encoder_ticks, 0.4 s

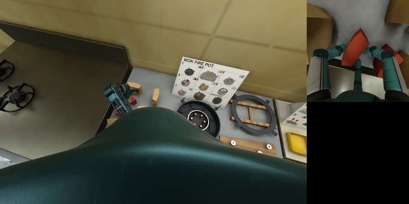R joints -35 13 97 -34 -89 -124, 445 184 69, 0 1 -100, -89 45 0, 40, tips 0 -40 153, 19 11 148, -19 11 149. Torso joints 730. Base. Camera 90 -1 802, 41 -1 -91, -2 -100 0
1647,2199,3155,1658,1035,635,40,0,-40,153,19,11,148,-19,11,149,730,0,0,2048

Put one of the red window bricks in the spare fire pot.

1641,2195,3164,1656,1029,637,24,0,-5,139,-3,-2,134,4,-2,134,730,0,0,2048
